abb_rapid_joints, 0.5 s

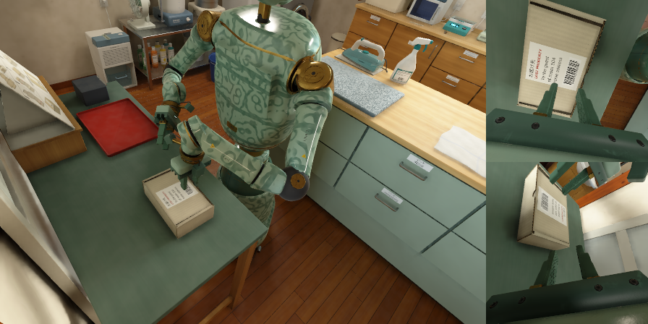R joints 20 39 -46 133 29 -53 -38, 427 -51 136, 65 63 -42, 47 10 88, 33. L joints 61 33 -59 110 111 -130 22, 447 133 120, 3 -7 -100, -100 0 -3, 34. Torso joints 325. Base. Camera 758 593 785, -54 -45 -71, -73 68 12
T_ROB_R: MoveAbsJ [19.9,39.0,-46.2,133.0,29.0,-53.2,-37.5], vmax, fine, tool0;
T_ROB_R: g_MoveTo 33.3;
T_ROB_L: MoveAbsJ [60.8,32.6,-58.5,110.3,110.7,-130.0,21.6], vmax, fine, tool0;
T_ROB_L: g_MoveTo 33.8;
Set_torso [324.7];
Set_base [0.0,0.0,0.0];

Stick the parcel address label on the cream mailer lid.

T_ROB_R: MoveAbsJ [21.0,46.2,-43.5,134.6,34.0,-49.4,-37.9], vmax, fine, tool0;
T_ROB_R: g_MoveTo 50.3;
T_ROB_L: MoveAbsJ [53.1,50.4,-42.4,112.9,119.6,-124.0,8.2], vmax, fine, tool0;
T_ROB_L: g_MoveTo 49.8;
